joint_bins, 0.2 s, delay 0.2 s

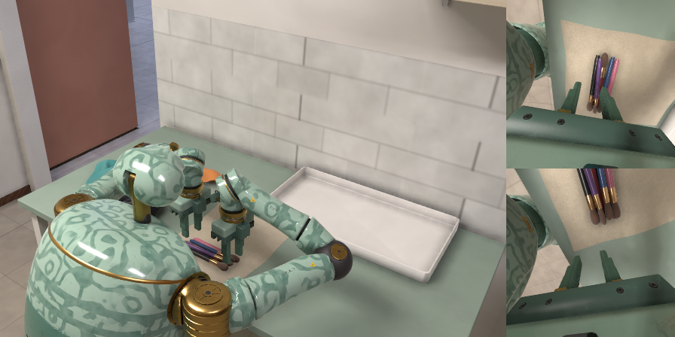R joints 112 24 -63 128 -129 144 141, 393 -82 101, -1 -1 -100, 100 0 -1, 35. L joints 113 23 -64 127 -128 142 142, 394 78 100, -1 1 -100, 100 0 -1, 35. Torso joints 110. Base. Camera -373 -807 972, 65 57 -50, 66 -75 2

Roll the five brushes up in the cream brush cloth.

128 128 128 128 128 128 128 81 128 128 128 128 128 128 128 82 128 120 126 136
